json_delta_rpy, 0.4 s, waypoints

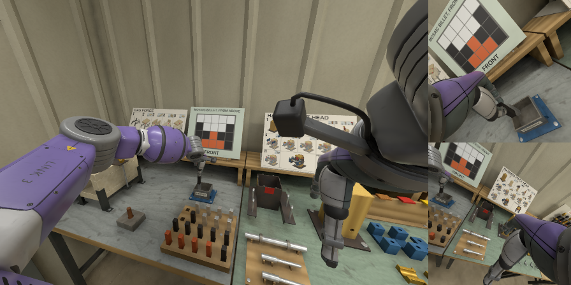R 408 -17 1103, 0 0 -100, 100 0 0, 96, tips 15 -12 123, 21 106 124, 4 106 125, -13 107 122. L 686 403 903, 6 18 -98, -94 -32 -11, 2, tips 15 -34 124, 17 -57 126, 6 -45 63, -11 -44 55. Base. Camera 187 46 1281, 82 46 -34, 49 -87 0

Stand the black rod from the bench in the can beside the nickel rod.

{"right": {"position": {"x": 0.5, "y": -0.2, "z": -0.2}, "thumb": {"thumb_x": 0.0, "thumb_y": 0.1, "thumb_z": 0.0}}, "left": {"position": {"x": 1.1, "y": 0.3, "z": -54.2}, "rotation": {"roll": 4.6, "pitch": -0.8, "yaw": 2.1}, "grip": 0.00, "thumb": {"thumb_x": 5.0, "thumb_y": -27.8, "thumb_z": -11.2}, "index": {"index_x": 4.0, "index_y": 27.3, "index_z": -13.2}, "middle": {"middle_x": -0.1, "middle_y": 0.3, "middle_z": 0.7}, "ring": {"ring_x": 0.0, "ring_y": -0.1, "ring_z": 0.0}}}
